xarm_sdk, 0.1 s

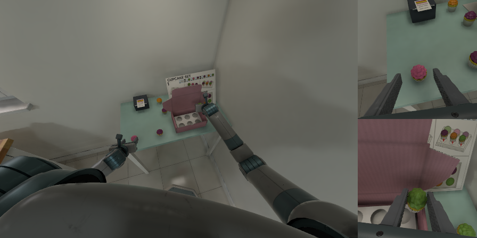R 763 -21 139, 72 21 -66, 28 -96 0, 41. L 395 393 108, 65 27 -71, 38 -93 0, 70. Base. Head 11 54. Camera 125 16 825, 57 11 -82, 20 -98 0
right.set_servo_cartesian([763.1, -21.3, 139.4, 179.6, -48.8, 16.4])
right.set_gripper_position(272)
left.set_servo_cartesian([394.6, 393.4, 108.2, -179.9, -44.9, 22.1])
left.set_gripper_position(464)
base.move(0.0, 0.0, 0.0)
head.move(11.5, 54.5)

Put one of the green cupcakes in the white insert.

right.set_servo_cartesian([726.0, 42.3, 140.2, 180.3, -48.8, 22.8])
right.set_gripper_position(266)
left.set_servo_cartesian([394.7, 393.2, 108.2, -179.9, -44.9, 22.1])
base.move(-0.1, 0.0, 0.0)
head.move(11.4, 54.5)
